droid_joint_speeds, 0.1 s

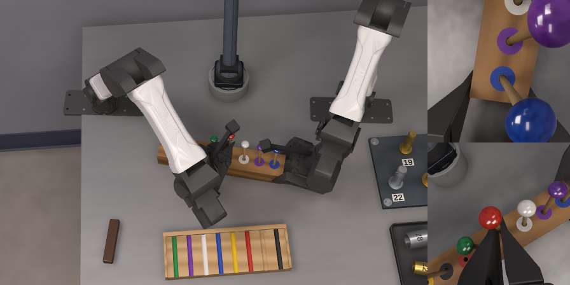R joints 38 33 91 80 46 59, 216 7 96, -65 38 -66, 51 86 -2, 5. L joints 21 -6 142 41 67 103, 236 119 22, -8 -38 -92, -99 16 3, 56. Camera 966 -9 1488, -48 -1 -88, -3 100 0

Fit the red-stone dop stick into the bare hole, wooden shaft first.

[0.00, 0.06, 0.15, -0.22, 0.00, 0.00, 1.00, 0.00, 0.00, 0.00, 0.00, 0.00, 0.00, 0.39]
